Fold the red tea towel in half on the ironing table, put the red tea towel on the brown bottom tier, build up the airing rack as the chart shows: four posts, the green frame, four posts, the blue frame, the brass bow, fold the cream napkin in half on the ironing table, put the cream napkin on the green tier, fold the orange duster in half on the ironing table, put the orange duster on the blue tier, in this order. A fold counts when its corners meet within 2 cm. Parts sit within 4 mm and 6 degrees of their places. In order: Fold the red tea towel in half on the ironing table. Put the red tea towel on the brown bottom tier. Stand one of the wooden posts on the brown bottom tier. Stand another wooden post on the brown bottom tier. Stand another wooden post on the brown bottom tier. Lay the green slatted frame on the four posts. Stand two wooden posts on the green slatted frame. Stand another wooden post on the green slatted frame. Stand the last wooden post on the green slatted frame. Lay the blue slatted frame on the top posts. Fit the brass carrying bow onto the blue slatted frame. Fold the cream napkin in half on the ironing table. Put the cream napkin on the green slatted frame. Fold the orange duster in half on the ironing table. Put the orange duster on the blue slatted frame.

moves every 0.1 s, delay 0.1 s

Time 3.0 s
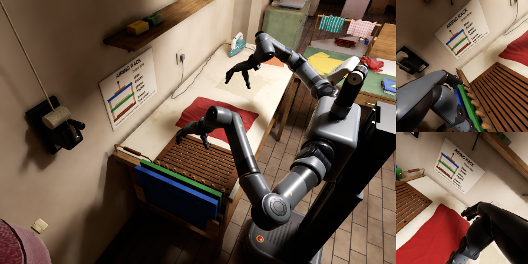C543 R552676527500600500413500550096t517487622i529606624m506607625r482607621e638668562 L496689435500600500587500450096t517513622i529394623m506393625r482393621e552670343

hold
R500500499
R500501496498500500500
R499502492494500501500
R498503487489500502500e503503501
R498504481485500502500e506502502
R499504476481501502500e504504501
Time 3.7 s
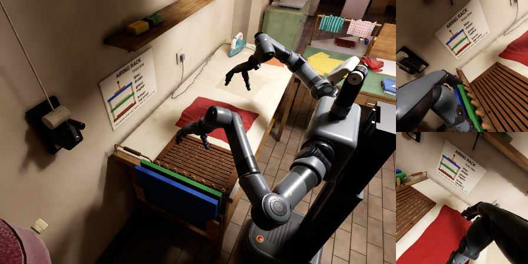C543 R551677523498600491413503549096t517487622i529606624m506607625r482607621e638669562 L496689435500600500587500450096t517513622i529394623m506393625r482393621e552670343

R499502471476502502500e504507501
R499499467471503501500e506509502
R500495464466505500500e508508502
R501488463462507498500e508509502
R501481465457509495500e508511502
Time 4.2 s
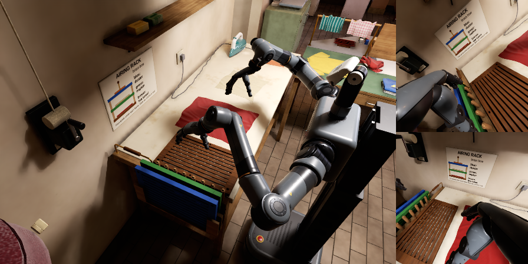C543 R550677505494584446415524547096t517487622i529606623m506607625r482607621e641672563 L496689435500600500587500450096t517513622i529394623m506393625r482393621e552670343

R499473469452511492500e510511502
R497465477449514489500e511511502
R494459487446516485500e510514501
R489456500442516480500e511514501
R484456516439517476500e513511501
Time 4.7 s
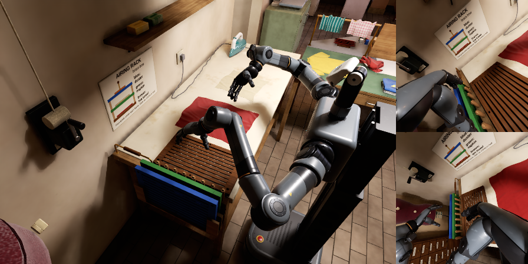C543 R548655488479502402435575515096t517487622i529606623m506607625r482607621e647679564 L496689435500600500587500450096t517513622i529394623m506393625r482393621e552670343

R478461532437518473500e512514500
R472469548436519470500e513514500
R468482562434519467500e513511500
R465496574432520466500e512509500
R464511584432522467500e511506500
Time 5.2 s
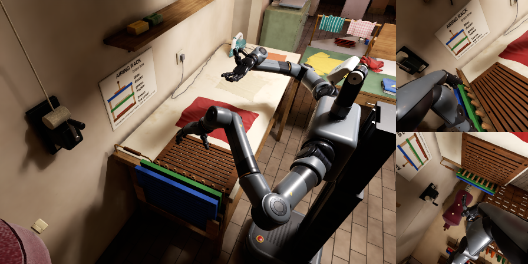C543 R532637514430437467470568433096t517487622i529606623m506607625r482607621e653684564 L496690435500600500587500450096t517513622i529394623m506393625r482393621e552670343

R468528587433523468500
R476543585435524469500
R485555580437525471500
R496563572441526474500
R506569562444527476500
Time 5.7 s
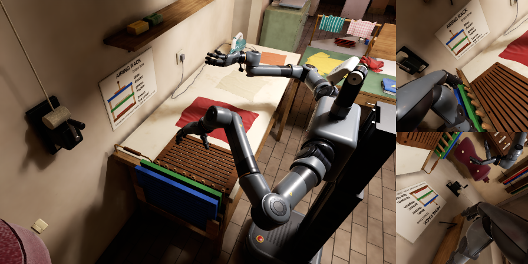C543 R519655559413493549452489413096t517487622i529606623m506607625r482607621e657684564 L496689436500600500587500450096t517513622i529394623m506393625r482393621e552670343

R514571552447528477500
R521569541451528479500
R527565531456528481500
R530559522461527482500
R531552514466525483500
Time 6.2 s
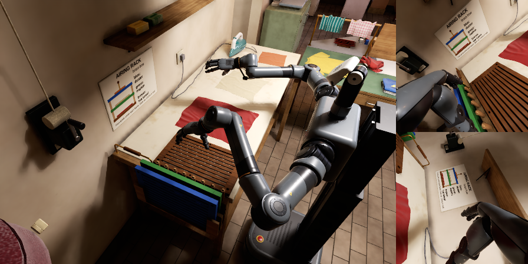C543 R531699586460580545409461489096t517487622i529606623m506607625r482607621e661684564 L496689436500600500587500450096t517513622i529394623m506393625r482393621e552670343

R530544508471522484500e505495500
R528536504476520486500e504495500
R524528501480517489500e503497500
R520522498485513491500e503498500
R515515498489510492500e501498500
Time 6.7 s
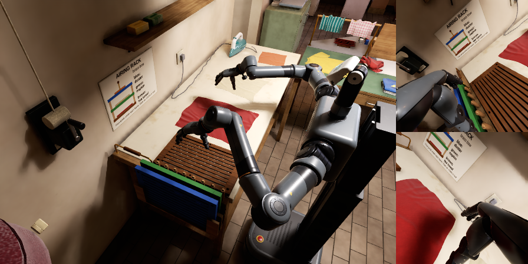C543 R548721588493599509408490537096t517487622i529606623m506607625r482607621e663682564 L496689436500600500587500450096t517513622i529394623m506393625r482393621e552670343

R510509499493506495500
R505504500497503497500
R502502500
R499500499500500500500
hold
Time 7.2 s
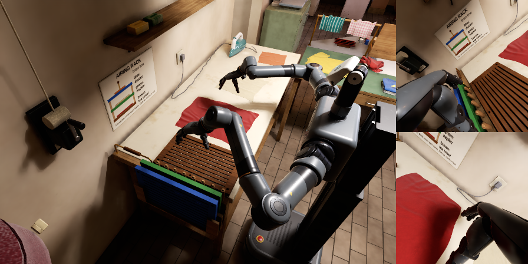C543 R552725587500600500411500546096t517487622i529606623m506607625r482607621e663682564 L496689436500600500587500450096t517513622i529394623m506393625r482393621e552670343

hold
R500502500t500505501i500496501m500495500r500495500 L502502509t500496501i500504501m500505500r500505500
R501504500t500510502i499490501m500489500r501489500 L504505519t500490502i499510501m500511500r501511500
R500507501t500510501i499489501m500488500r501488500 L506509530t500490501i499511501m500512500r501512500
R500508501t500512500i499488500m500488500r501488500 L508512537t500488501i499512500m500512500r501512500
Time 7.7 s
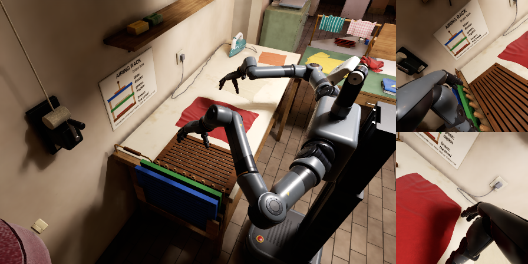C543 R552726587500600500411500545093t517492623i529601625m506602625r482602621e663682564 L497690439500600500587500450094t517509623i529399625m506398625r482398621e549672346

R500509501t500512500i499488500m500488500r501488500 L509513539500499500500t500489500i499512500m500512500r501512500
R500509500t500512500i499488500m500488500r501488500 L509514538t500489500i499512500m500512500r501512500
R500509500t500514500i499488500m500488500r501488500 L509516537t500489500i499512500m500512500r501512500
R500508499t500512500i499489500m500488500r501489500 L508517536t500489500i499511500m500511500r501511500
R500508499t500507500i500497500m500499500r500495500 L508518536t500490500i500505500m500505500r500505500
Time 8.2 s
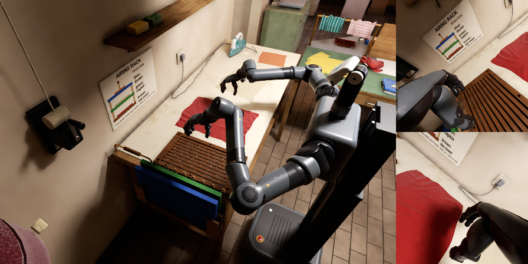C543 R551731587500600500411500545052t517512624i527580625m506581625r484581621e663685563 L502699462500600500587500451054t517490624i527420625m506419625r484419621e536683366

R500509500t500499500i500499500m500499500 L509519536t500498500i500504500m500504500r500504500
R500509501t500502500i500498500m500498500r500498500 L509520535500499500500t500498500m500502500
R501509500t500507499i499494499m500495499 L508521534i500502500m500501500
R501509500t500501500i500498500m500498500 L508522534t500493499i500505499m500503499
R500509500t500504500i500497500m500498500 L508522533t500499500i500501500m500501500
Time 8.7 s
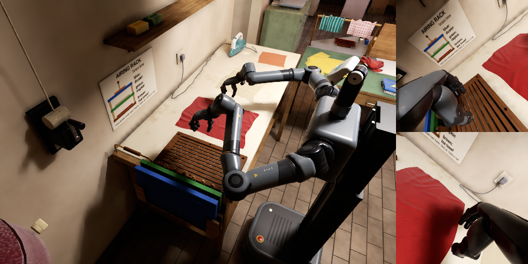C543 R551735587500600500411500545041t517518623i526575625m506576624r485576621e663686563 L507709480500600499588499452043t517484624i526425625m506424625r485424621e532688380

R500509500t500498500i500501500 L508523533t500499500i500499500e498508527
R500509500i500501500m500499500 L509524532e499507527
R500508500 L509525531501499501500
R500508499 L508526530
R500508499 L507528529
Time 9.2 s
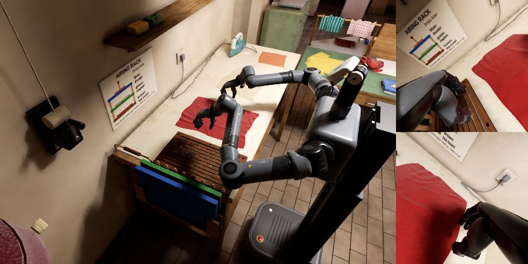C543 R551740587500600500411500545039t517519623i526575625m506575624r485575621e663689563 L512722498500600500588500453040t517481624i526425625m506425625r485425621e532694396

R500509500 L507529527500500500500
R500509500500501500500 L508530526
R500508500 L507531525501499500500
R500507500 L506529521
R500505500 L505525517e506506516
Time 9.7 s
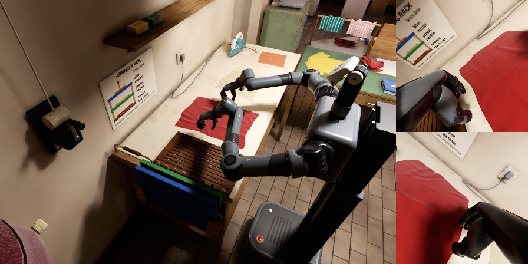C543 R551745587500600500411500546040t517518623i526575625m506575624r485575621e663691562 L516738513500600499589500454040t517481624i526425625m506425625r485425621e535700410

R500504499 L504519513
R500503499 L503513509
R501501500
hold
L500500499
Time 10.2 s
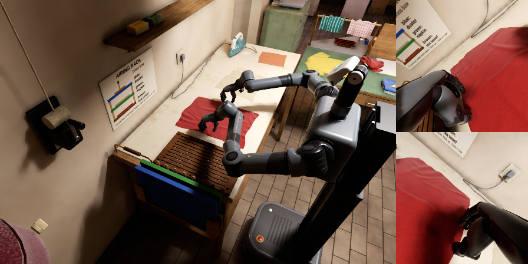C543 R551747587500600500411500546040t517518623i526575625m506575624r485575621e662692562 L518747519500600500589500454040t517481624i526425625m506425625r485425621e538703416

hold
R500501500 L500501500
R499505499500500501500 L500505500500500501500
R499510497 L502510499
R499512496501500501500 L502512499501500501500
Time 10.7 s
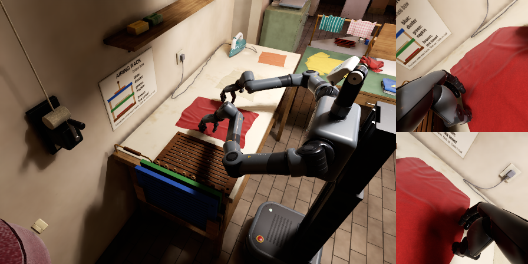C543 R551749587499600500411499546040t517518623i526575625m506575624r485575621e663693562 L518749519499600500589501454040t517481624i526425625m506425625r485425621e538704416

R499512496 L502512500501500501500
R499507497 L501507500
hold
R500500500500500501500 L500500499
hold
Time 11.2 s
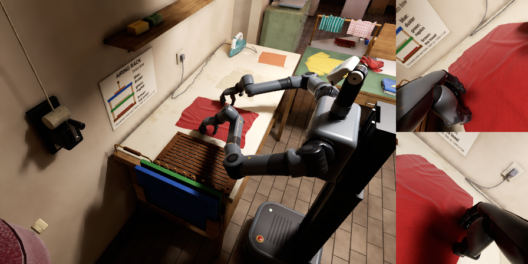C543 R551753586498600501411498546040t517518623i526575625m506575624r485575621e662695561 L518753519498600501589502454040t517481624i526425625m506425625r485425621e539706415

hold
hold
R500501500 L500501500
R500502500 L500502500
R500503500 L501503500
R500503500 L501503500
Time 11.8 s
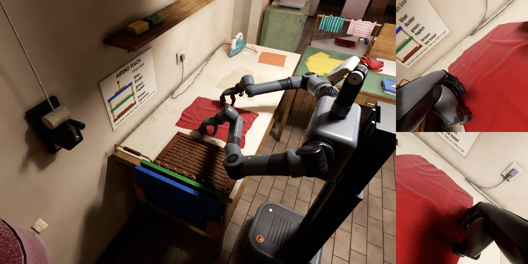C543 R551753586498600501411498546040t517518623i526575625m506575624r485575621e663695561 L518753519498600501589502454040t517481624i526425625m506425625r485425621e539706415

R500503500 L500504500
R500503500
R500504500
Rt500500501 Lt500501500
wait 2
R500505500
hold
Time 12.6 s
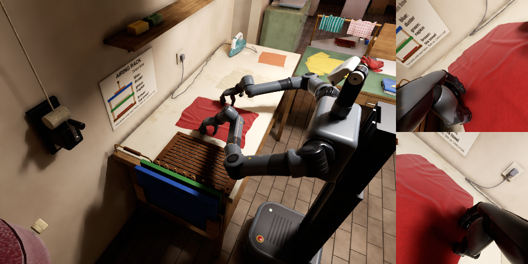C543 R551754586498600501411498546040t517519624i526575625m506575624r485575621e662696561 L519753519499600501589502454040t517481623i526425625m506425625r485425621e539706415

hold
R500504501
hold
Lt500502500
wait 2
Rt500506500i500495500m500495500r500495500 Lt500496500i500505500m500505500r500505500
hold
Rm500495500r500495500 Li500505500m500505500r500505500
Rt500507499i500495500m500495500r500495500 Lt500496500i500505500m500505500r500505500
Rt500507499i500495500m500495500r500495500 Lt500496500i500505500m500505500r500505500
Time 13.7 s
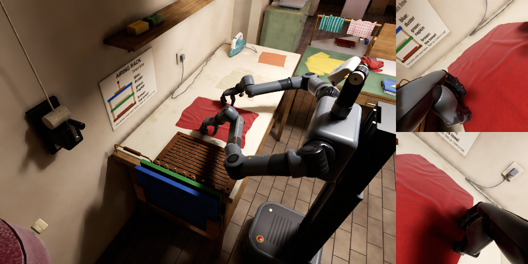C543 R551753585498600501411498546032t517521624i526570625m506569624r485569621e662696561 L519753519499600501589502454032t516480623i526431625m506431625r485430621e539706415

Ri500495500m500495500r500495500 Li500505500m500505500r500505500
Rt500506500i500495500m500495500r500495500 L499505500t500495500i500505500m500505500r500505500
Ri500495500m500495500r500495500 Lt501494500i500505500m500505500r500505500
Rt500506500i500495500m500495500r500495500 L498504500i500505500m500505500r500505500
R499505501t500507499i500495500m500495500r500494500 Lt501493500i499505500m500505500r500505500
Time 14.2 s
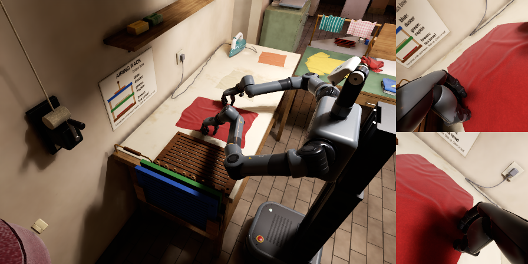C543 R551753585498600501411498546021t516525624i525562625m506562625r486562621e662696561 L519753519499600501589502454024t516478624i525438625m506438625r486438621e539706415

Rt500508499i500495500m500495500r500494500 Lt500492500i499505500m500505500r500505500
Rt501509499i500495500m500495500r501494500 Li499506500m500505500r500505500
R499504501i499495500m500495500r501494500 Lt500491500i499506500m500505500r500506500
Rt501507500i499494500m500495500r501494500 Lt500491499i499506500m500506500r500506500
Rt500507500i499494500m500495500r501494500 Lt501490499i499506499m500506500r501506500
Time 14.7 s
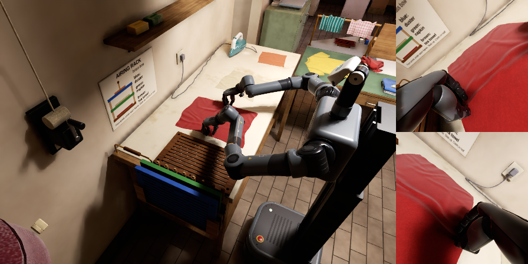C543 R551754585498600501411498546006t517531624i524554625m506554625r487552621e663696561 L519753519499600501589502454009t516472625i524447625m506446625r487446621e539706415

Rt500507500i499494499m500495500r500495499 Lt501490499i499506499m500506500r501506500
Rt500509499i500495499m500495500 Lt501492500
Rt501509499 Lt500492499
Rt501509499 L498504501t500491499
Rt501505499 Lt500490499
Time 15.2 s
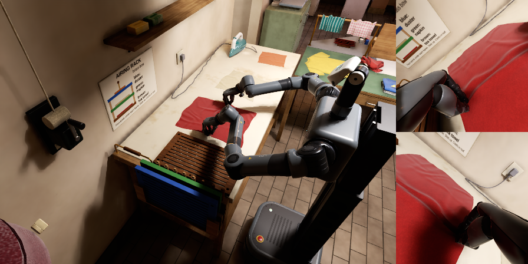C543 R551753585498600501411497546000t516536625i524548624m506548625r487548621e663696561 L519753519499600501589502454000t516465625i523453624m506452625r487452621e539706415

Rt502516495i499493497m500496498 Lt501491499
R499505501t503526489i499487494m500493495 Lt501489498
Rt504533485i499483492m500490494 Lt502484495i500506498m500504498
Rm500491495 Lt504474490i499512495m500507496
Ri499487494 Lt505467484i499517492m500509495
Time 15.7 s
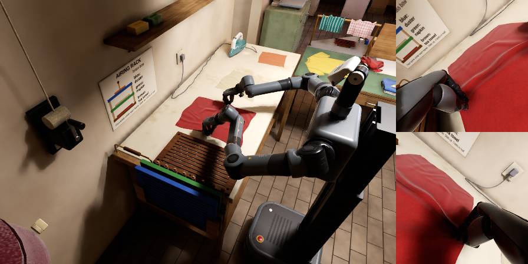C543 R551754585497600501411497546000t515540624i523544622m506548625r487548621e662696561 L519753519499600501589502454000t516461625i524452624m506453625r487452621e539706415

Rt506529486
hold
hold
L499504500
hold
R500505501
hold
hold
L499505500
R500504501
hold
hold
R500505501 L499504500
hold
hold
hold
R500504501
L499505500
hold
hold
R500505501 L499504500
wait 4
R500502501500500499500 L499502500
R500500501 L499500500
R499497501499500498500 L499496500499500499500
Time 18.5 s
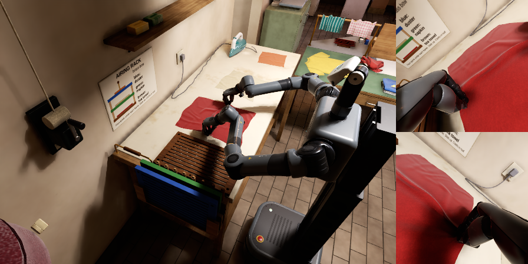C543 R551753585498600501411498546000t514541624i523545623m506548625r487548621e662696561 L519753519498600501589502454000t515458624i524452624m506453625r487452621e539706415

R500493500 L499492500
R500490500500500499500 L500490500499500499500
R500489500500500499500 L500490500t506471486
R499490500499500498500 L500491500499500499500
R499493500 L500493500t502499500i500498501m500496500r500496500
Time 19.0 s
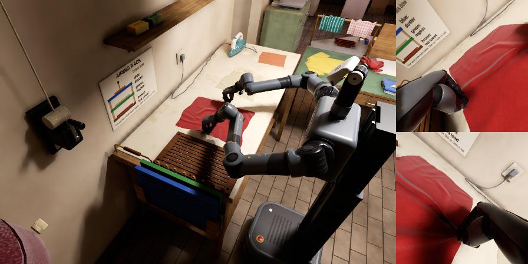C543 R551750586500600500411500546000t514541623i523545623m506548625r487548621e662694562 L519749519500600500589500454000t515458624i524452624m506453625r487452621e539704416

R499495500 L500495501500500499500i500497501
R500496500500500499500 L500497500
L500498500
Lt501496499i500501499
Lt501497499
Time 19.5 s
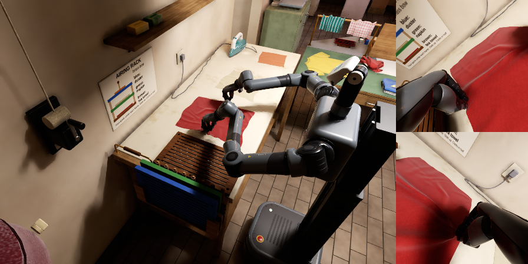C543 R551747586503600499411503546000t514541623i523545623m506548625r487548621e661693562 L519747519501600499589498454000t516459624i524449625m506449625r487449621e538703416

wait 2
Lt501497499
Rt506527488i499488494m500492495r500501501 Lt501498500i500501500r500499500
R500501500t504510496i500505502m500507501r499512502 L500501500t501508501i501491501m500489501r499491501
R500502500t502484501i502525504m500526503r497529503 L499502501t501522501i502478502m500477502r498480501
R500503501t501473501i503536501m500535500r497532501 L498502502499499499500t501526500i503473500m500470500r497470500
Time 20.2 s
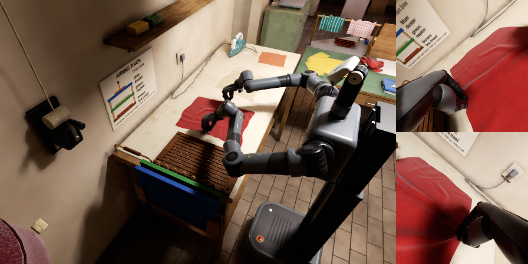C543 R551748586503600499411503546000t514541623i523547624m506550625r487550622e661693562 L518747519501600499589498454000t516460624i524447625m506447625r487446622e538703416

R499503501499500499500t500469501i503532499m500527499r498521499 L498502502t500525499i502480499r498478499
R499504501t501478499i502518498m500511497r499508498 L498503503t500516498i501486498m500488498
R500503500i501508499m500506499r499507498 L498503502t500509499i501492499m500494499r499494499
R500503500 L499502502500501499500
R500503500m500503500 L499502502
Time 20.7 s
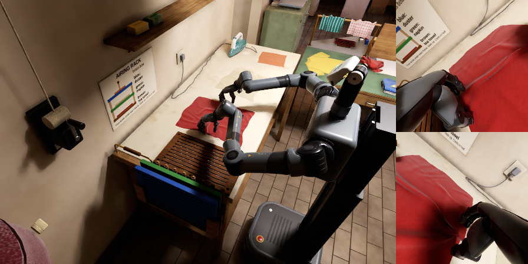C543 R550749586503600498411504546057t516510623i527584625m506583625r484583621e660694562 L517749521502600498589497455058t517491624i527416625m506416625r484417621e539704418

R499502500500500499500r500501500
L499501500
R500500500
L500500500
hold
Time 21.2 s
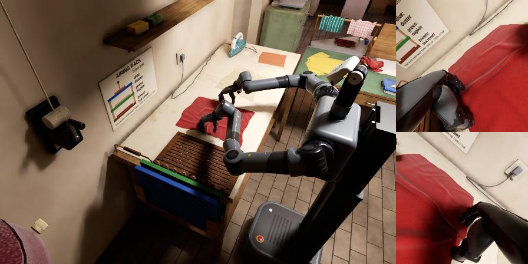C543 R550750586504600498411505546059t517509623i527585625m506585625r484585621e659694562 L517749521503600498589496454060t517492624i527415625m506415624r484415621e539704419

R500500500
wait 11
R499500500 L501500500
R497500500 L501501500
R495500500 L502502501
R494501500500500501500 L503502501
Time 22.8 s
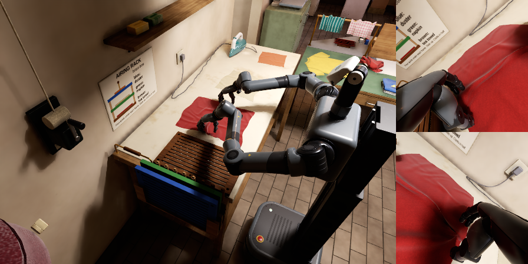C543 R549750586504600498411505546059t517509623i527585625m506585625r484585621e658695562 L517750521503600498589496454060t517492624i527415625m506415624r484415621e539704419

R495502500 L502504501
R497503500 L501505501
R498504500 L501506500500499500500
R499504500 L501505500
R500503500 L500504500
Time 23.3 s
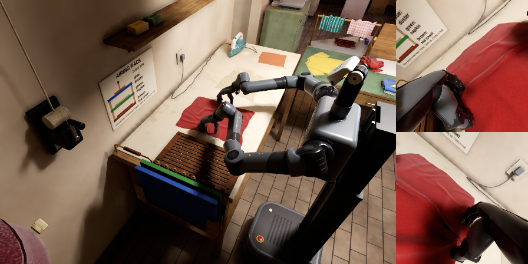C543 R547752586503600498411504546059t517509623i527585625m506585625r484585621e656696561 L518752522503600498589496455060t517492624i527415625m506415624r484415621e540705419

R501503499
L500501499
R500500500
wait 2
L500501500
R500501500 L500502500
R500503499 L500503500
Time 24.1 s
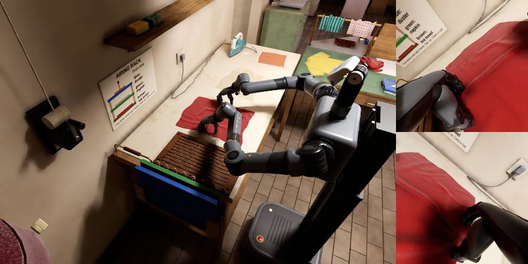C543 R547753586503600498411504546059t517509623i527585625m506585625r484585621e656696561 L518753522503600498589496455060t517492624i527415625m506415624r484415621e540705419

R500504499 L500504500
R500505500
R500506500500499500500 L500504500
L500505500m500500501
hold
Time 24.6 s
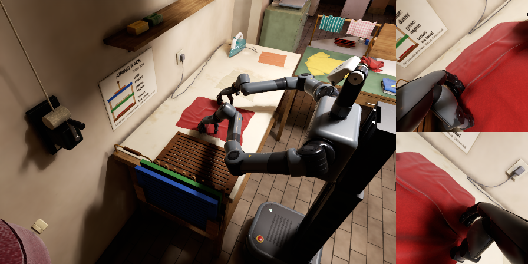C543 R547754586502600499411503546059t517509623i527585625m506585624r484585621e656697561 L518753522502600499589497455060t517492624i527415625m506415624r484415621e540705419

R500506500
hold
Rm500501501
hold
R500507499
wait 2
Rm500502501 L500506500
hold
Li500499500
Lm500500501
hold
R500506500499500499500 L500505500500500499500
R500507500499500500500m500502501 L500505500500500500500
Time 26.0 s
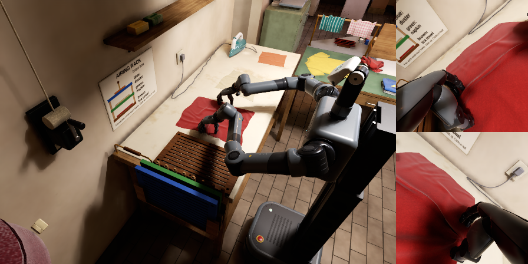C543 R547754586502600500411502546059t517509623i527585625m506585624r484585621e657697561 L518753522502600499589498455061t517492624i527415625m506415624r484415621e541706419

R500507499500500501500 L500505500500501501500
R501506499500500501500m500503501 L500505500500501501500
L500505500500500500500i500501500
R500506500t500499501
hold
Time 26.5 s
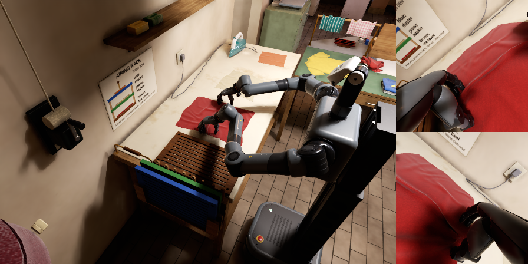C543 R547754586499600501411499546059t517509623i527585625m506585625r484585621e658697561 L518753522499600500589501454060t517492624i527415625m506415625r484415621e540706419

L499506500
hold
Rt501498500 L500505500m500499501
Lt500499500
Rt501497500
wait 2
Rt500504500i500495500m500496500r500495500 Lt500495500i500505500m500505500r500505500
Rm500495500
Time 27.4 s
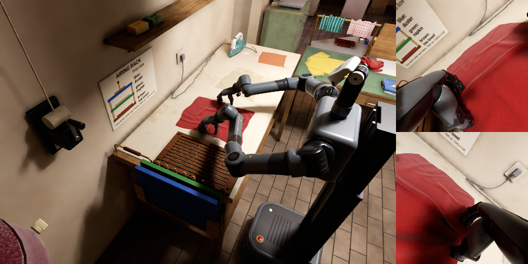C543 R547754586499600501411499546059t517509624i527585625m506585625r484585621e658697561 L518753522499600500589501454060t517492624i527415625m506415625r484415621e541706419

Ri500495500r500495500 Lt500495500i500505500r500505500
Ri500495500m500495500r500495500 L500506500t500495500i500505500m500505500r500505500
Rt501504500i500495500m500495500r500495500 Li500505500m500505500r500505500
Rt501500500i500495500m500495500r500495500 L500505500t500495500i500505500m500505500r500505500
Ri500495500m500495500r500495500 Li500505500m500505500r500505500
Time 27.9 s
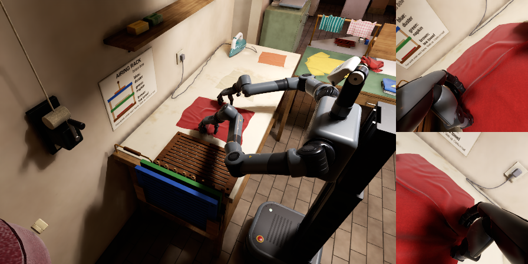C543 R547754586499600501411499545052t516510624i526576625m506580625r485576621e658697561 L518753522499600500589501454050t517488624i526424625m506419625r485424621e541706419

Ri500495500m500495500r500495500 Lt500495500i500505500m500505500r500505500
Ri500495500m500495500r500495500 Lt500495500i500505500m500505500r500505500
Ri499495500m500495500r500495500 Lt500495500i500505500m500505500r500505500
Ri499494500m500495500r500495500 Lt500495500i499505500m500505500r500505500
Ri499494500m500495500r500495500 Lt500494500i499506500m500505500r500505500
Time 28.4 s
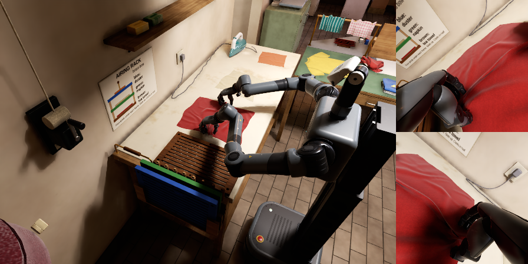C543 R547754586499600501411499545048t516509624i526573625m506575625r485569621e658697561 L518753522499600500589501454043t516485624i526428625m506424625r485431621e541706419

R501507500i499493500m500495500r500495500 Li499506500m500505500r500505500
Ri500498499m500495500r500495500 Lt501494500i499507500m500505500r500505500
Rm500495500r500495500 Lt501494500i499508499m500505500r500505500
Rm500495500r500495500 Lt500494500i499509499m500505500r500505500
Rm500495500r500495500 Lt500494500i499509499m500505500r500505500
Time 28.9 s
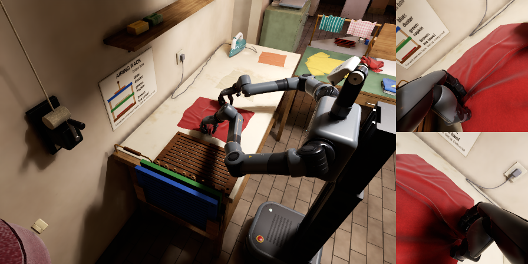C543 R547754586499600500411499545042t517510624i526570625m506567625r486562621e658697561 L518753522499600501589501455030t517478624i525433625m506431625r486439621e541706418

Rm500495500r500495500 Lt500494500i499507500m500505500r500505500
Ri500501500m500495500r500495500 Lt500494500i499506500m500505500r500505500
Rm500495500r500494500 Lt500493499i499507499m500505500r500505500
Rm500495500r501494500 Lt500493499i499508499m500505500r500505500
Rm500495500r501494500 Lt500494500i499508499m500505500r500505500
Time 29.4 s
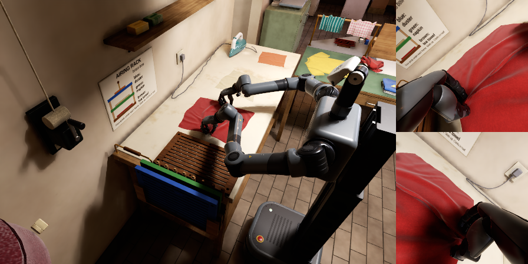C543 R547754586499600501411499545039t517510624i526570624m506561625r487553621e658697561 L518753522499600501589501455013t517470624i524442625m506439625r487447621e541706419

Rm500495500r500495500 Lt500495500i499508499m500505500r500506500
Rm500495500 Lt500495500m500505500
Rt500510500i500498500m500499500r499509500 Lt500494500i500503499m500505500
Rt501522497i499492498m500496498 Lt500494500m500505500
R501506500t502533494i499486497m500494497 Lt500494500m500506500
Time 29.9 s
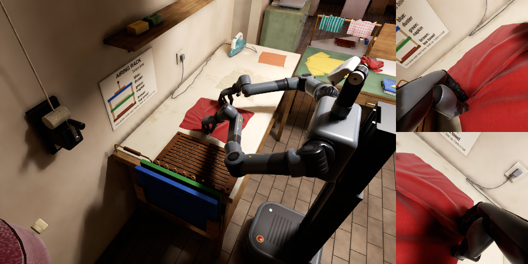C543 R547754586500600500411500545032t516514624i525568624m506556624r487555621e658697561 L519753522500600500589501454000t517463624i524447625m506447625r487453621e541706419

Rt503535492i499485496m500491497r500502500 Lt500493499m500506499
Ri499488497m500492498r500497500 Lt501493498i500505499m500502499
R499504501t501513495i499490497m500492498r501494500 Lt502481493i499512496m500505497
R500505501t501512496i499491498m500492498r501494500 L499505499t504471488i499518493m500508496
R500506501t501514495i499491497m500491497r500495499 Lt504468485i498519491m500510495
